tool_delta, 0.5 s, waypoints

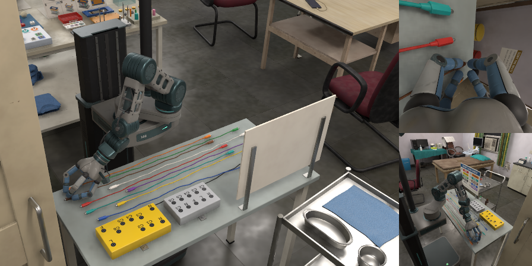R -419 1261 1288, -63 64 -43, -77 -54 32, 21, tips 0 -21 157, 19 0 155, 0 19 156, -21 0 156. Base. Camera 1289, 3 60 80, 100 -5 0

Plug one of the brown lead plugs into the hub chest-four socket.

R498497504500500500510t500495501i505500502m500505502r495500501 B500500500
